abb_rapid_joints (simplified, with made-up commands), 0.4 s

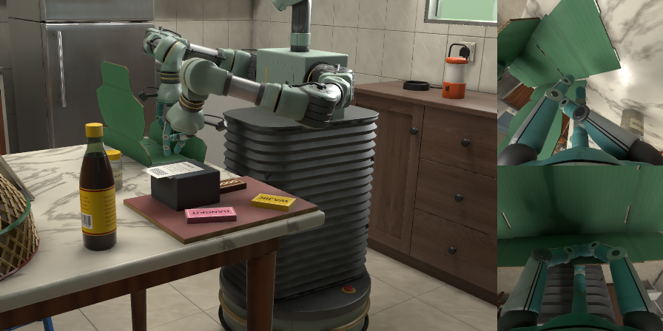R joints 105 18 -94 99 -110 106 -13, 465 -29 54, 1 0 -100, -50 -86 -1, 0, tips 0 -6 142, 6 2 141, -10 4 142. L joints 88 46 -73 80 -103 104 93, 567 219 68, 4 -51 -86, 1 86 -51, 30, tips 0 -34 130, 12 -12 155, -15 -8 155. Torso joints 138. Base. Camera 1193 1570 453, -51 -81 -27, -85 53 2
T_ROB_R: MoveAbsJ [105.2,17.9,-94.5,99.0,-110.0,106.3,-13.1], v10, fine, tool0;
T_ROB_R: g_MoveTo 0.0;
T_ROB_R: Set_thumb [0.0,-6.0,142.1];
T_ROB_R: Set_index [6.3,1.6,140.9];
T_ROB_R: Set_middle [-9.6,4.4,142.1];
T_ROB_L: MoveAbsJ [88.0,45.9,-72.7,79.9,-103.0,103.8,92.9], v10, fine, tool0;
T_ROB_L: g_MoveTo 29.6;
T_ROB_L: Set_thumb [0.0,-33.7,130.0];
T_ROB_L: Set_index [12.5,-12.4,155.3];
T_ROB_L: Set_middle [-15.1,-7.9,155.1];
Set_torso [138.1];
Set_base [0.0,0.0,0.0];

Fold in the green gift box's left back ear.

T_ROB_R: MoveAbsJ [104.2,17.9,-95.1,99.0,-110.4,105.8,-13.1], v20, fine, tool0;
T_ROB_R: g_MoveTo 10.6;
T_ROB_R: Set_thumb [0.0,9.6,132.5];
T_ROB_R: Set_index [-13.4,-7.7,126.9];
T_ROB_R: Set_middle [12.7,-6.9,126.6];
T_ROB_L: MoveAbsJ [84.5,36.7,-70.7,61.7,-103.3,93.8,84.9], v300, fine, tool0;
T_ROB_L: g_MoveTo 29.7;
T_ROB_L: Set_thumb [0.0,-33.3,130.2];
T_ROB_L: Set_index [12.5,-12.5,155.1];
T_ROB_L: Set_middle [-14.8,-7.5,155.3];
Set_base [0.0,0.1,0.0];
